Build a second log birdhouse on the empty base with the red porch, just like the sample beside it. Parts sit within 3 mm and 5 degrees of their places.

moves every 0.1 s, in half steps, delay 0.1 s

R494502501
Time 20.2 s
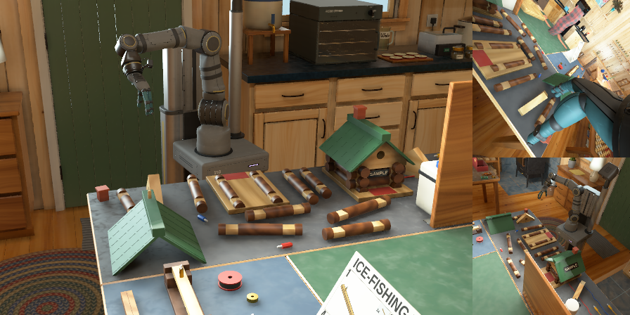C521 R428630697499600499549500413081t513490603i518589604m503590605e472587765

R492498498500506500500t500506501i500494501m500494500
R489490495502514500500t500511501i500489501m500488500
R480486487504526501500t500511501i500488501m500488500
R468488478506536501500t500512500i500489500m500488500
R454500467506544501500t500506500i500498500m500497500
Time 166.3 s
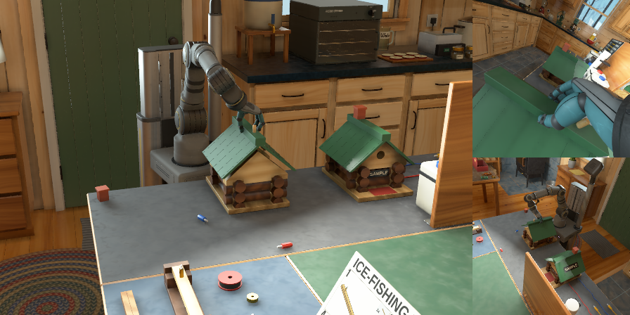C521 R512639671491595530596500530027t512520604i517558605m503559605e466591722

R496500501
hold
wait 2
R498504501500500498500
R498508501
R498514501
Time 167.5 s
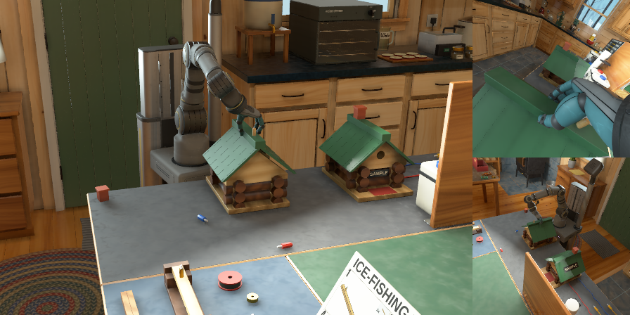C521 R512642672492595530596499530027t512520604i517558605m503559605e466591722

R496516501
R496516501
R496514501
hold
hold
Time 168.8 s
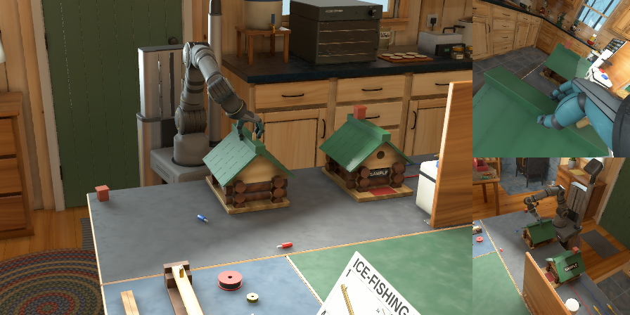C521 R512645672492595530595498530030t512518605i517560606m504560606e466591722

Rt500498500i500502500m500502500
Rt500493500i500506500m500506500
Rt500495500
Rt500497500i500503500m499503500
R496498501
R496480501t500496500i500503500m499503500
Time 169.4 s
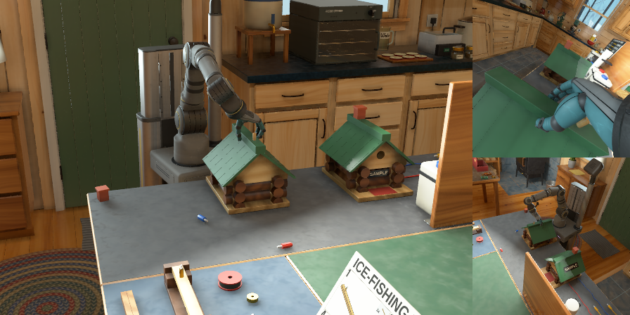C521 R512646672492595530595498530041t512513605i518566606m504566606e466591722

R494458501500504500500
R480438499496514499500t500497500
R457430498494528499500
R425442497490538500500
R394462496490546500500
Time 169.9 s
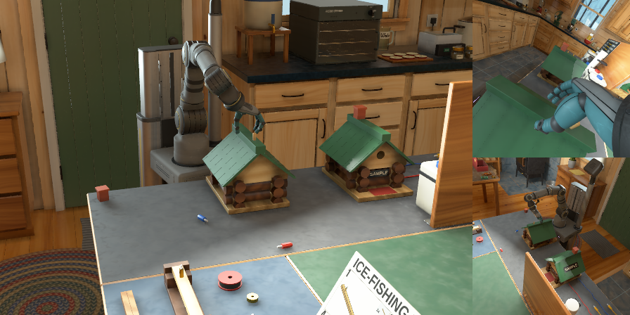C521 R511638671494595529597499525047t512509605i518569606m503569606e465590724

R372488494490548500500
R356506493490548500500
R350520491490546500500
R348528491489544502500
R348536491491542502500
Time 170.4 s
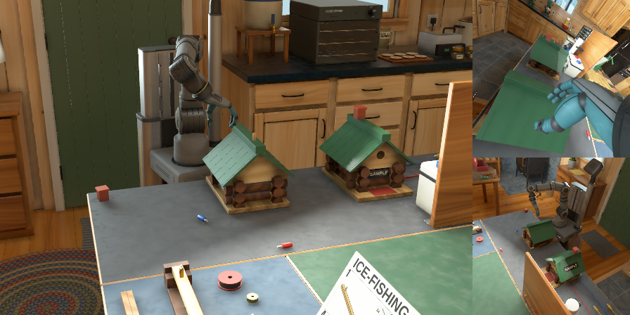C521 R489634670503597523600498495047t512509605i518569606m503569606e458587736

R350540491491540504500
R352544492491540504500
R352548492491540504500
R352552492493540504500
R354554492493538504500
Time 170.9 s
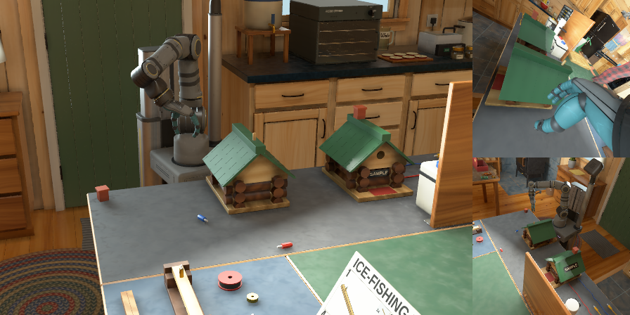C521 R462641668507599516595498469047t512509605i518569606m503569606e456587739

R354556492492538506500
R356558493492538506500
R356562493492540506500
R358564491494540507500
R360568492494540507500
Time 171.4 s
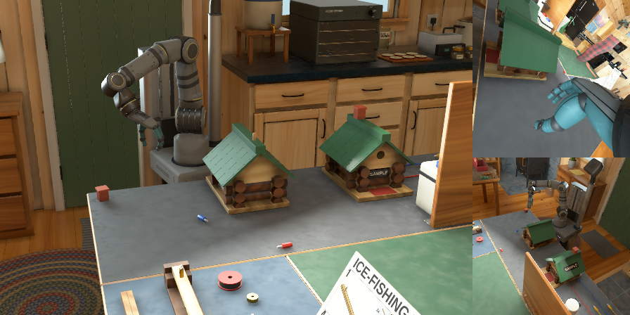C521 R435652666507599509584499446047t512509605i518569606m503569606e453588732

R362570492494540509500
R364574493494542509500
R368578492494544509500
R383580493494544509500
R401578493494542509500
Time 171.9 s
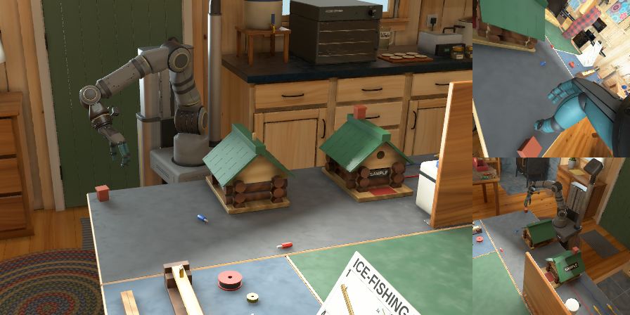C521 R412663664505600504569500427047t512509605i518569606m503569606e446593719

R429564496494536509500
R453550497496528507500
R476530498497518505500
R488518499
hold
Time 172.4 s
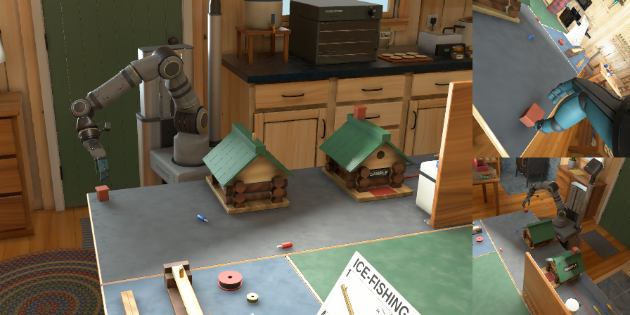C521 R397676663500600500549500413047t512509605i518569606m503569606e441596714

hold
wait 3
R496504499
R497504497
hold
hold
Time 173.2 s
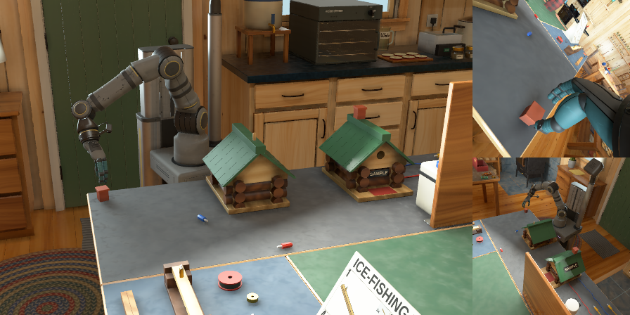C521 R396677663500600500547500412047t512509605i518569606m503569606e442596714

hold
hold
R496520499
R497538497500498498500
R499558498e503510478
R498566500
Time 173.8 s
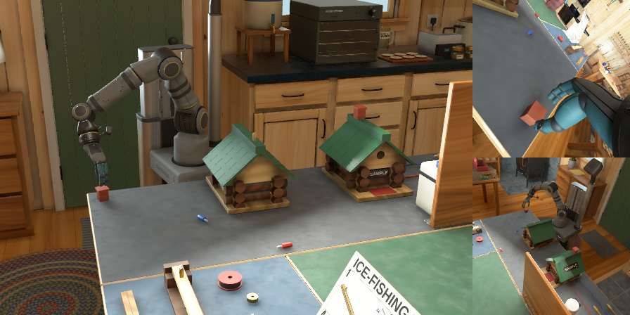C521 R396678663500600500547500412047t512509605i518569606m503569606e441597713

R498562501
R496552501
R496534501
R496520499
R496510499
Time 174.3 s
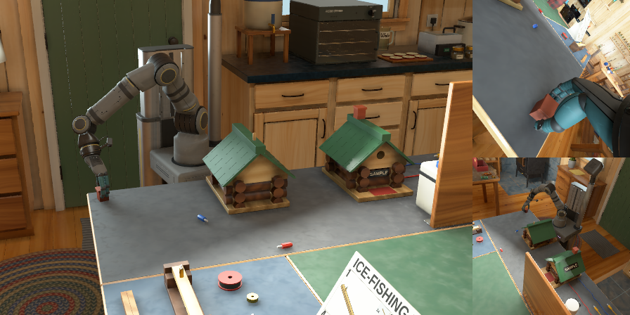C521 R397689663500600500548500412047t512509605i518569606m503569606e439600708

hold
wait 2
R496502501t500503500i500497500m500497500
R496502501500498500500t500505500i500495500m500494500
hold
Rt500504500i500495500m500494500
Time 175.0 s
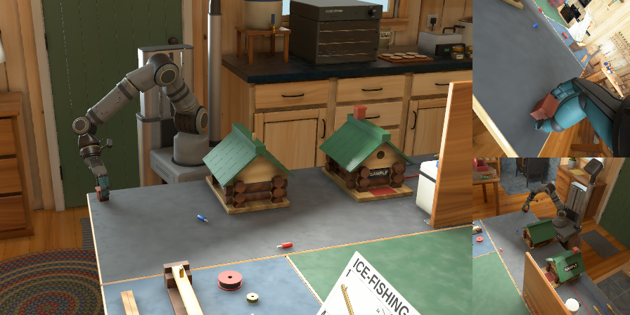C521 R397690663500600500548500412045t512510605i518568606m503568606e439601708

Rt500504500i500494500m500494500
Rt500505500i500494500m500494500
Rt500505500i500494500m500494500
Rt500505500i500494500m500494500
Rt500501500i500493500m500499500
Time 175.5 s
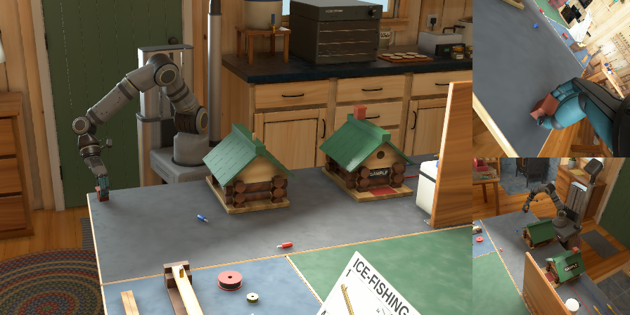C521 R397689663500600500549500413029t512517605i517559606m503558606e438601708

Rt501508498i500495498m500497498
Rt501516496i500492497m500495497
Rt502522494i500489496m500493497
R496498499
R500478500i499487496
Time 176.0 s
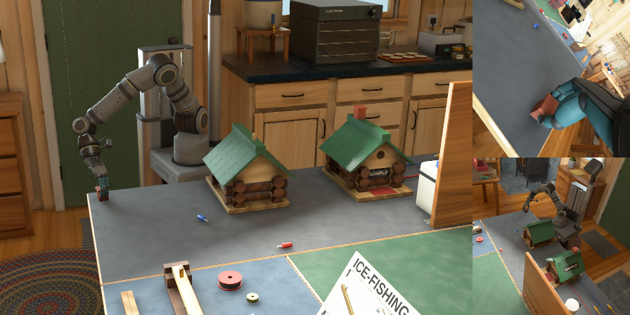C521 R397690663500600500549500413025t513519604i518556605m503557605e438601708

R509452498500502500500m501493498
R535426498500504500500
R567410495500506500500
R596406494500506498500
R614408494500506498500
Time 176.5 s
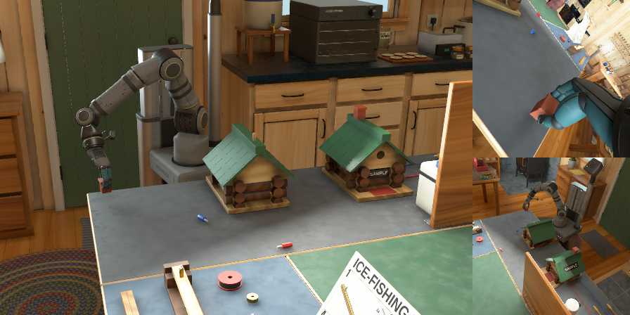C521 R401680662500600500547500412025t513519604i517556605m504557605e443596714

R625412494500506498500
R629414493500506498500
R633418492
R633420492500504498500
R635422493500506500500
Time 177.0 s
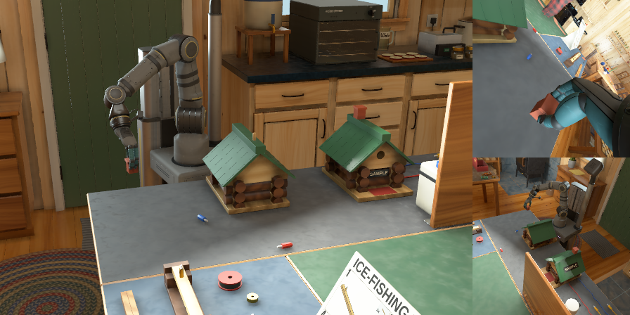C521 R425663661500600500544500410025t513519604i517556605m504557605e453587739

R635424493
R640426492498506500500
R640426492499506498500
R642430492
R641430494500506498500
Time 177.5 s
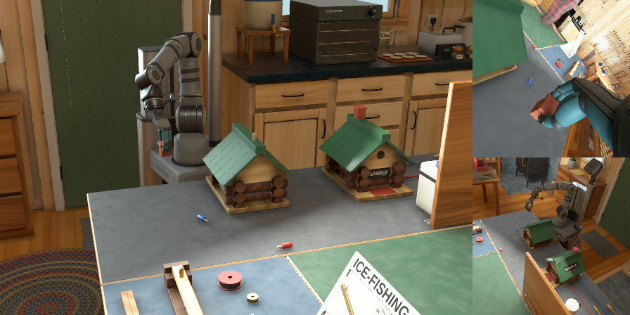C521 R451649659500600500541500409025t513519604i517556605m504557605e455589757

R643434495
R643436493500506498500
R645438493500506498500
R645440493
R647444494500506498500
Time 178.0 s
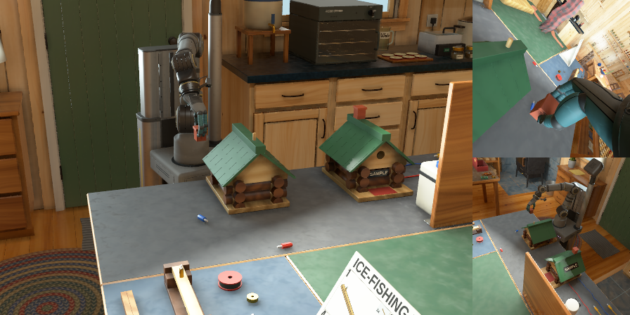C521 R476637658500600500538500407025t513519604i517556605m504557605e458589760

R647450494499506498500
R643460495499508498500
R634472497
R605492498499506498500
R574508499499506498500
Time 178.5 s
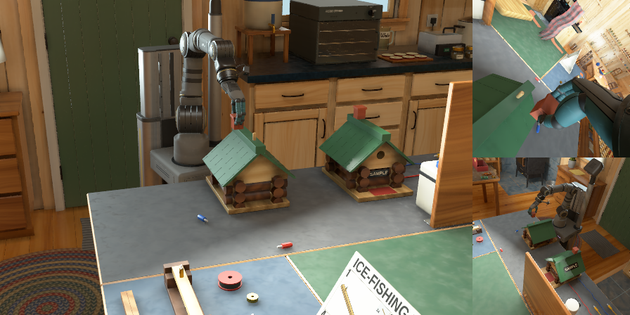C521 R506627656500600500533501406025t513519604i517556605m504557605e461588753

R541514499
hold
hold
R496504501
hold
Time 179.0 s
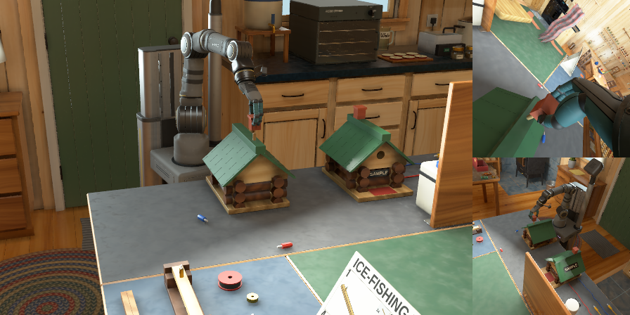C521 R517627656501600500531500405025t513519604i517556605m504557605e462587749

hold
hold
R493502503
R493502504
hold
R491502504
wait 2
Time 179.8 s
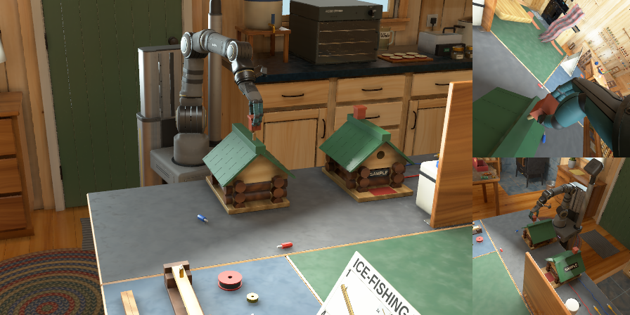C521 R517628656501600500531499405025t513519604i517556605m504557605e462587749

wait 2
R495502505
R494506507502498500500
R494512509
R492514506
R493516504
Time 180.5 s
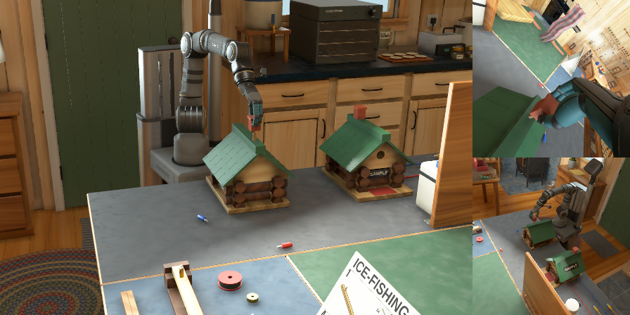C521 R517629657500600500531500405025t513519604i517556605m504557605e462587749

R493518503
R493518503
R493518503
R493518503
R493518503
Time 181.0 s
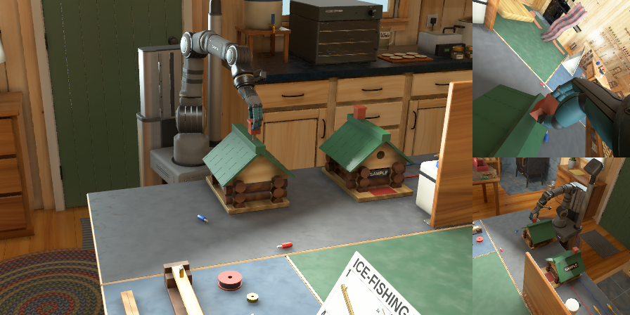C521 R517631657500600500532500405025t513519604i517556605m504557605e462588750

R493518503
R493518503
R493518503
R493518503
R493518503
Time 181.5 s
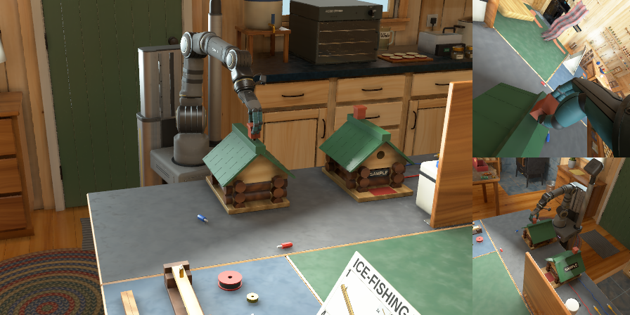C521 R517635657500600500531500405025t513519604i517556605m504557605e462588750

R493516503
hold
Rt500520495m500493498
hold
hold
